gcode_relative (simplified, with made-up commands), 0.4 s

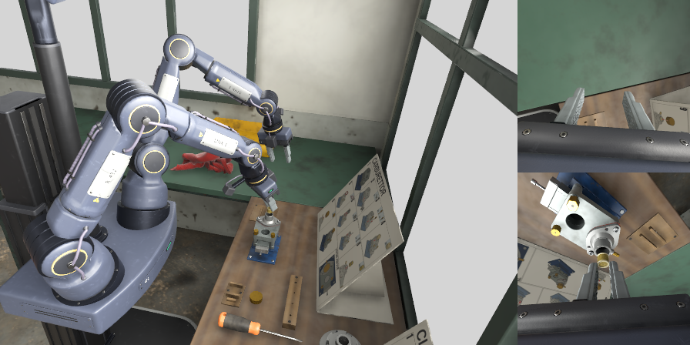R 458 181 141, 32 30 -90, -70 72 0, 15. L 445 453 157, 25 16 -95, 94 -26 20, 54. Base. Camera 564 -691 757, -14 85 -50, 98 20 5

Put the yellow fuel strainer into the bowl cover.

T1 G91 G1 X-0.7 Y0.1 Z-8.7 A0.0 B0.0 C0.0 S0.0
